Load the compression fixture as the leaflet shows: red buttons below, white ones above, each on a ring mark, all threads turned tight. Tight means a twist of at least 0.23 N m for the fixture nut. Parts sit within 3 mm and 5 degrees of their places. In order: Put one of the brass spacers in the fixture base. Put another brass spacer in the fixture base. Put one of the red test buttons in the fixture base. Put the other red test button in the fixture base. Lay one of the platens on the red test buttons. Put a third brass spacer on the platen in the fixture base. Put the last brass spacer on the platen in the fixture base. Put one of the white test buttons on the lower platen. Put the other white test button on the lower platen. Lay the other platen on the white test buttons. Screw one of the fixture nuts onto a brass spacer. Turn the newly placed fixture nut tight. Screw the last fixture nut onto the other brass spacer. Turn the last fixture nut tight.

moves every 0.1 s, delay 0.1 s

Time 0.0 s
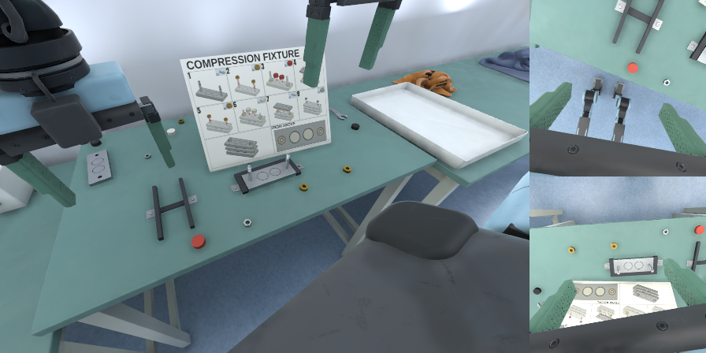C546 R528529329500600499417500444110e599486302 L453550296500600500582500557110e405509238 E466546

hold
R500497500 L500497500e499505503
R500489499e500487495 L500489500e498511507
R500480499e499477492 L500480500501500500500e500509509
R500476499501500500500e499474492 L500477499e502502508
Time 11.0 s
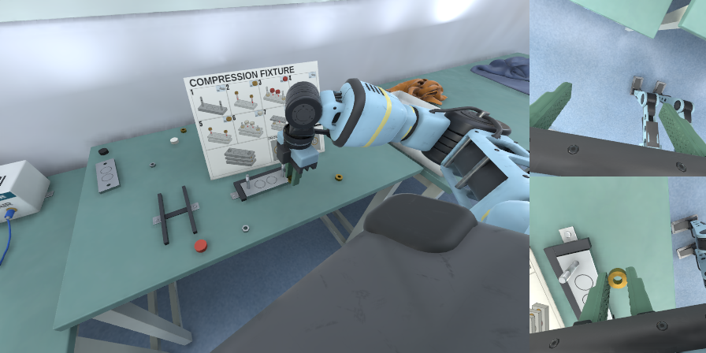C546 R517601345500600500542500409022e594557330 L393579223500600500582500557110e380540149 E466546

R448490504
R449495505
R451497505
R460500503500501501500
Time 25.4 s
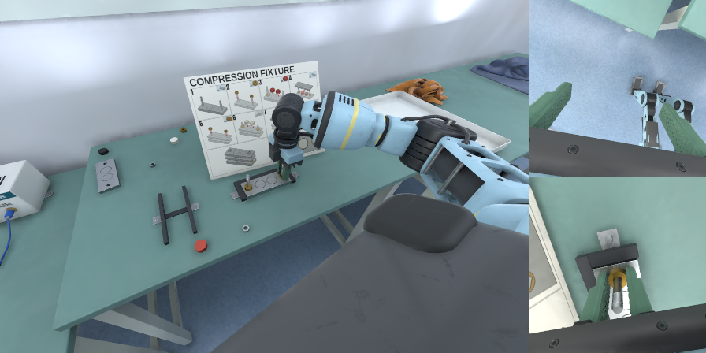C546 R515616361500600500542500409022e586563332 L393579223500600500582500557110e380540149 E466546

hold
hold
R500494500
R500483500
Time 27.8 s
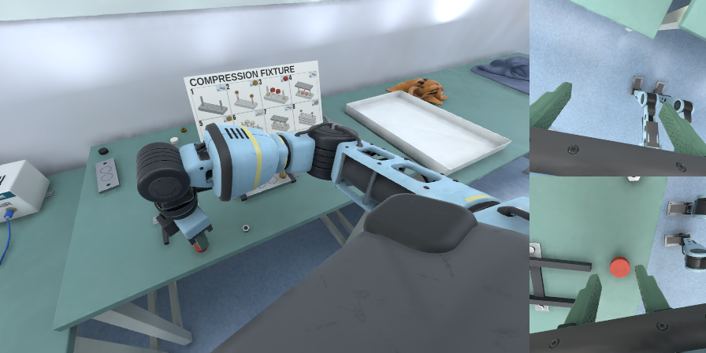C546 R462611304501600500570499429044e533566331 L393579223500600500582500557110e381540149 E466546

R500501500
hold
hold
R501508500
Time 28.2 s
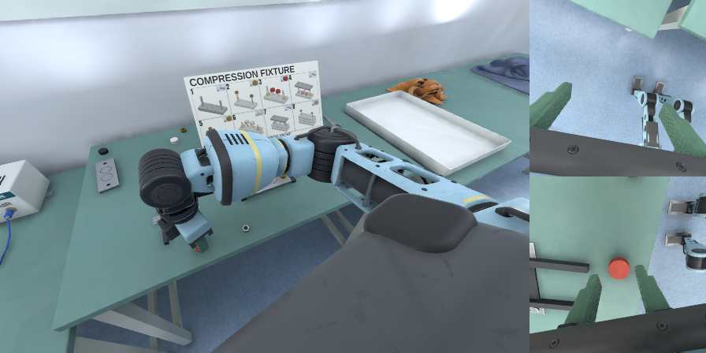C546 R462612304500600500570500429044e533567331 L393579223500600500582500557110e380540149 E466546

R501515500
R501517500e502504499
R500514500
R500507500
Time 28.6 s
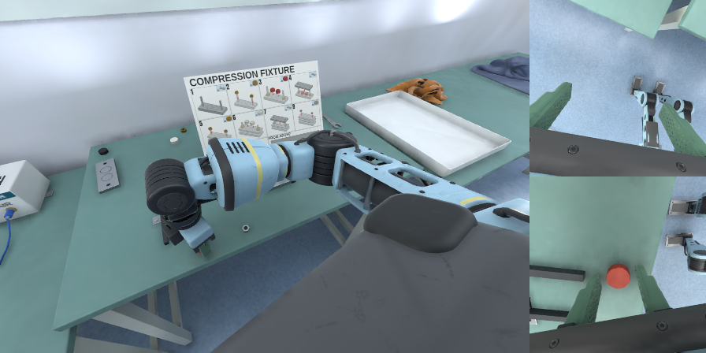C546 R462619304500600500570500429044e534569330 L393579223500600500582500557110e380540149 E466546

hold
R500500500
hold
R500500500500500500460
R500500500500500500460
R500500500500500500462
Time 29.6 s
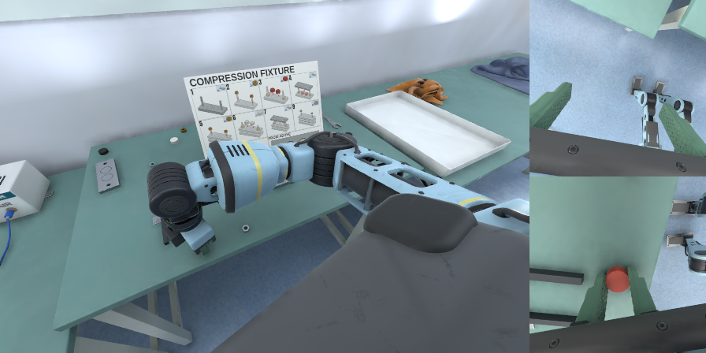C546 R462619304500600500570500429027e534568330 L393579223500600500582500557110e380540149 E466546

R507469509500502500500
R514466519500504500500
R522473530500506500500
R527483537500507500500
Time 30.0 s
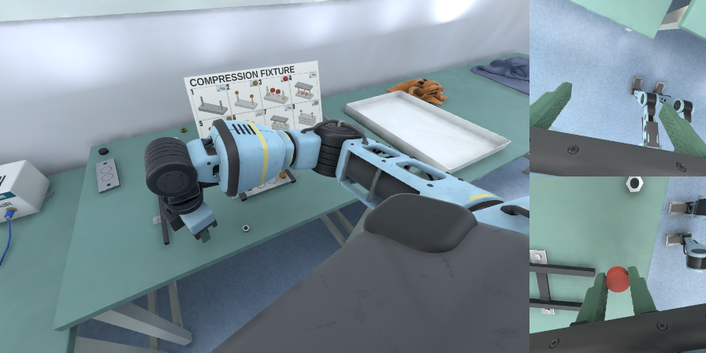C546 R466605310499600500568500426027e540562334 L393579223500600500582500557110e381540149 E466546

R529488540500508500500
R529489540500508499500
R529490539500508499500
R529492539500508500500e532490503
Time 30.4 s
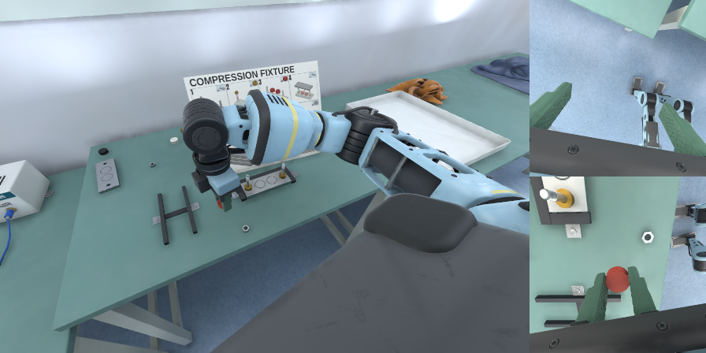C546 R479600327500600500558500419027e555559337 L393579223500600500582500557110e380540149 E466546

R530494541500508500500
R530497541500508500500
R528504539500508500500
R525512535501507500500
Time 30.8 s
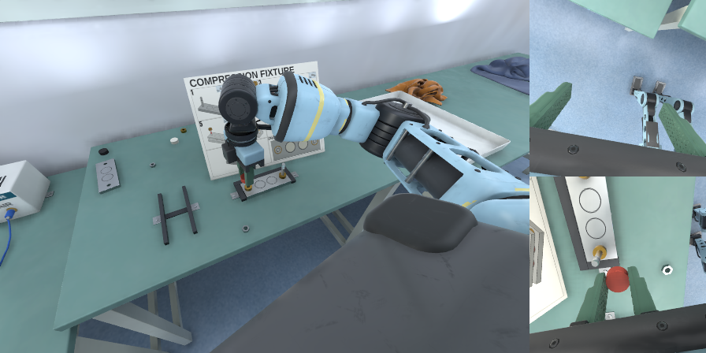C546 R492598345500600500548500412027e568557337 L393579223500600500582500557110e380540149 E466546

R515525521501504499500
R506535508500502499500
R500531501
R499520500
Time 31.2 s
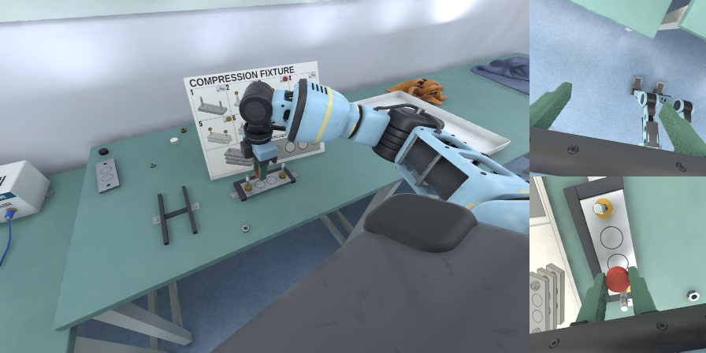C546 R497608353500600500543500410027e571560336 L393579223500600500582500557110e380540149 E466546

R499509499
R500504500
hold
hold
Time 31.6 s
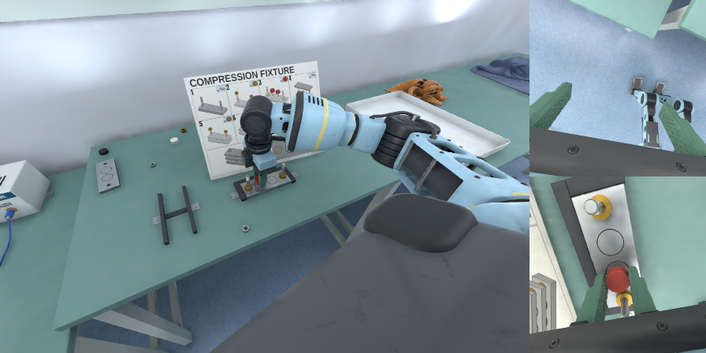C546 R497614353500600500543500410027e572563336 L393579223500600500582500557110e380540149 E466546

hold
R500503499
R500505499
R500506500
R500505500e501498501
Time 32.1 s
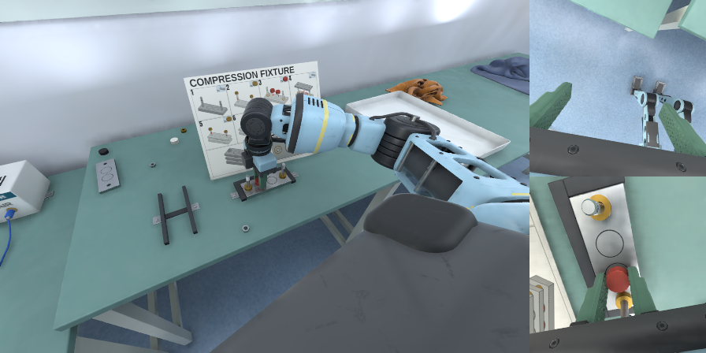C546 R497615352500600500543500410027e572564335 L393579223500600500582500557110e380540149 E466546

hold
hold
hold
hold
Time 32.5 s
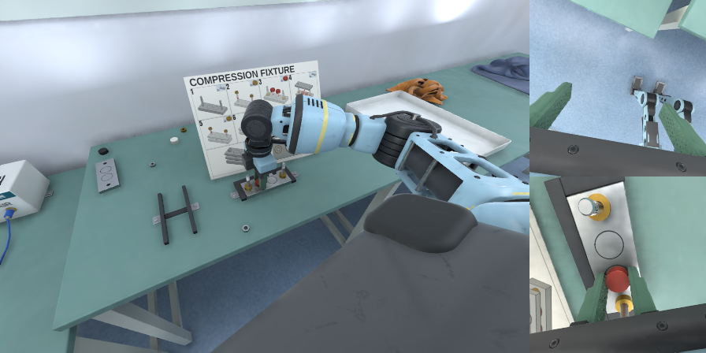C546 R497616352500600500543500410027e572562336 L393579223500600500582500557110e380540149 E466546

R500500500500500500515
hold
hold
hold
R500495500
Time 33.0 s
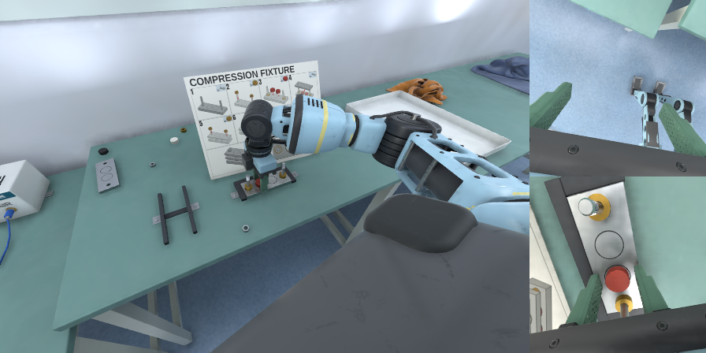C546 R497616352500600500543500410042e572562336 L393579223500600500582500557110e380540149 E466546

R500485500
R500472500
R500461499
R505461493
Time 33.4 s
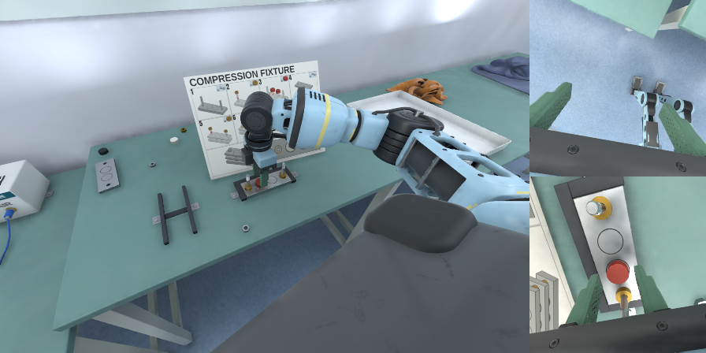C546 R497607352500600500543500410042e572558336 L393579223500600500582500557110e380540149 E466546

R512470483500500500500
R514483480
R511495484
R506502490
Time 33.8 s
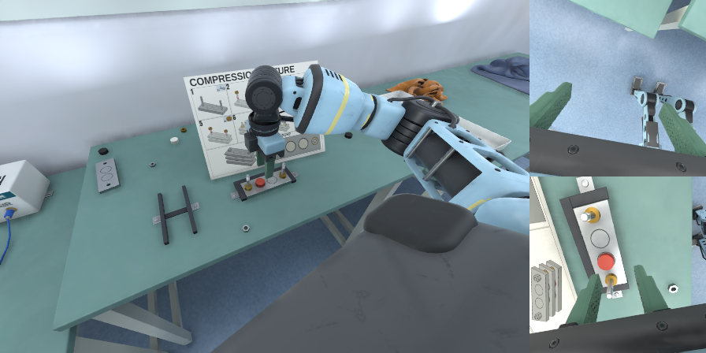C546 R502596346500600501543501410042e577556336 L393579223500600500582500557110e380540149 E466546

hold
hold
hold
B502498500
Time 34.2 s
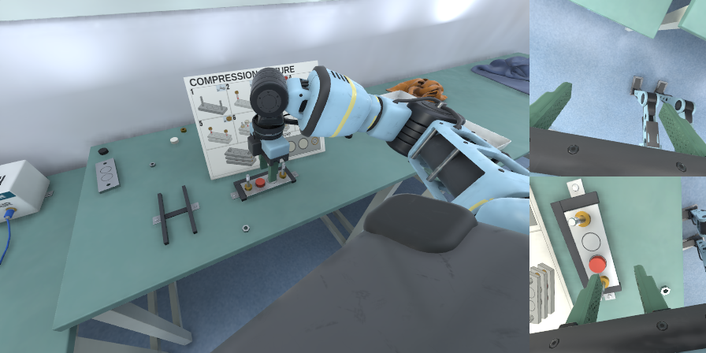C546 R503596344500600500543500410042e578556336 L393579223500600500582500557110e380540149 E466546

B508492500
B515483500
R501502503 B521476500
B525472500
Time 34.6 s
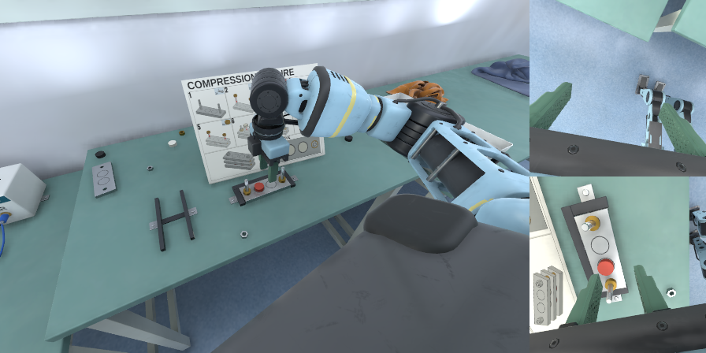C546 R503596344500600500543500410042e578556336 L393579223500600500582500557110e381540149 E466546

B526471501
B523474501
B517481500
B510489500
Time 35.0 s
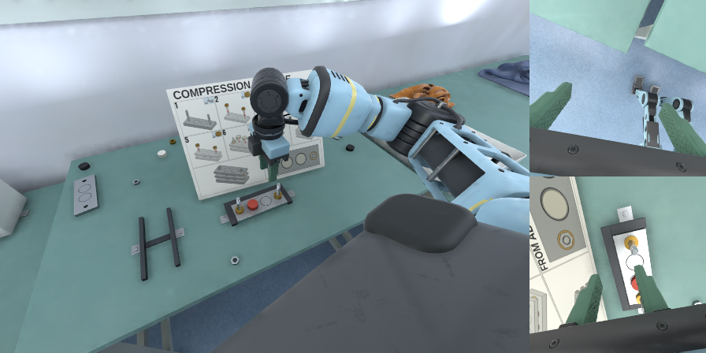C547 R503597344500600500543500410042e577556335 L393578223500600499582500557110e380540148 E466546

hold
hold
hold
hold
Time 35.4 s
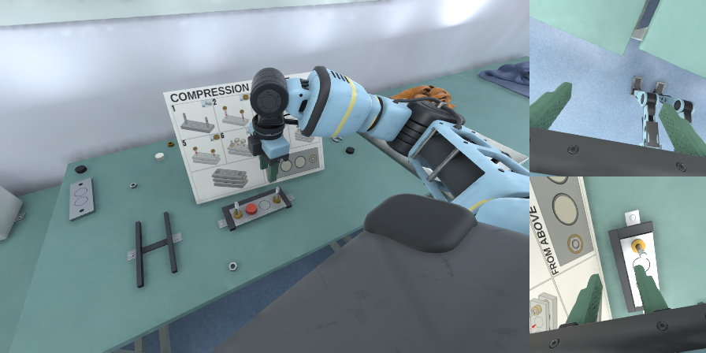C546 R503596344500600500543500410042e578556336 L393579223500600500582500557110e381540149 E466546

hold
hold
hold
R499489505500494500500
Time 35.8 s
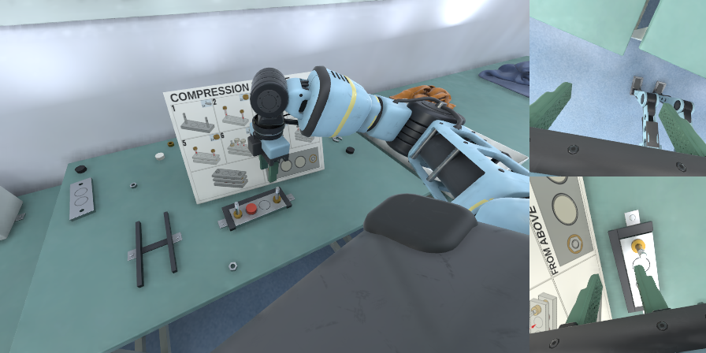C546 R503596344500600500543500410042e578556336 L393579223500600500582500557110e380540149 E466546

R497477511500486500500
R494463518500477500500e489474505
R493452523500469499500e488460505
R493445526500465499500e486453503
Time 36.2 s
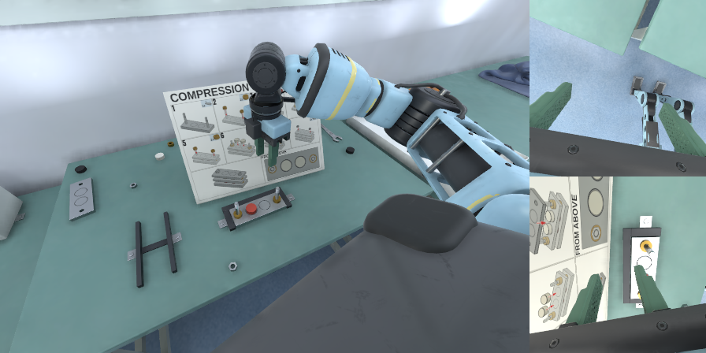C546 R501581351500600500570500428042e574545338 L393579223500600500582500557110e380540149 E466546

R493446526500464500500e485452500
R493446526501464499500e483453497 Le500500500
R493446527502464498500e481453493
R492449530507465497500e478455491
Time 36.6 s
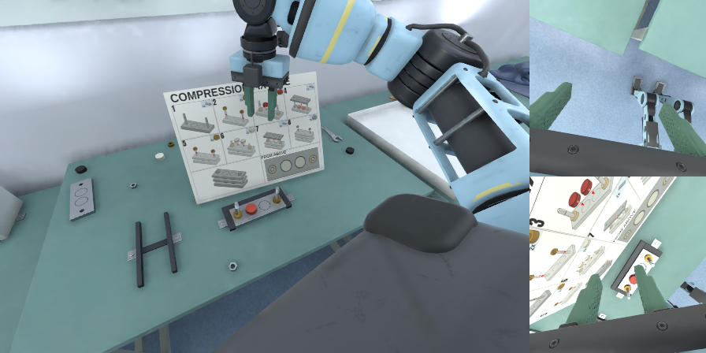C546 R497558363501600501597499475042e566524336 L393579223500600500582500557110e380540149 E466546

R490453537512465497500e477463490
R485470547514466497500e473480493
R480488555515466498500e471495497
R479499555514469500500e474503499
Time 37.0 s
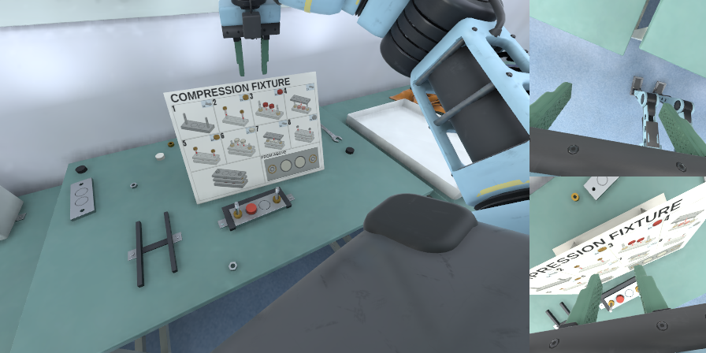C546 R491544383499598520597496526042e554514333 L393579223500600500582500557110e380540149 E466546

R481501550512473501500
R486500537509481502500
R490502523506488502500
R495502511
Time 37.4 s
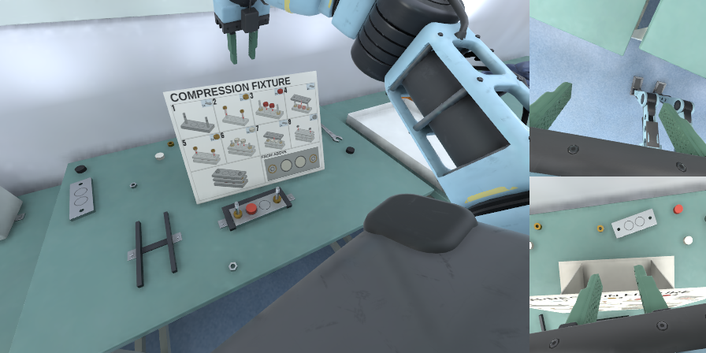C546 R485543399489594531585493552042e545516333 L393578223500600500582500557110e381540149 E466546

R498502504502498500500
hold
hold
hold
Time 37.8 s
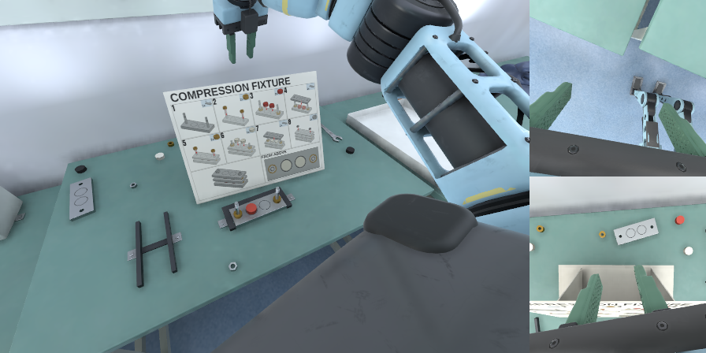C546 R484543400488594533584492554042e545516333 L393578223500600500582500557110e380540149 E466546

hold
R502500488
R503500474
R506499461
R506500450
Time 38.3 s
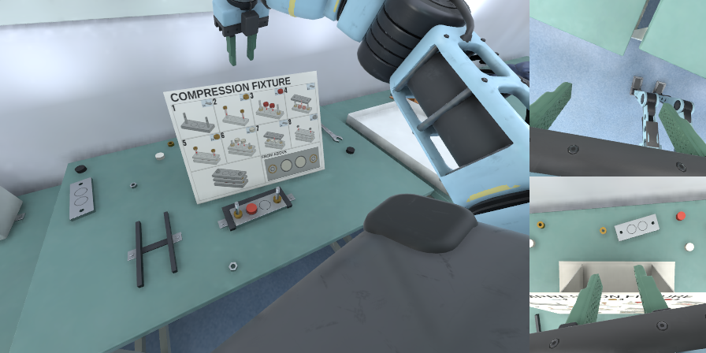C546 R485544392488594533584492554042e555516334 L393578223500600500582500557110e381540149 E466546

R507500446
R507500445
R507499446e522498498
R507500446e517495497
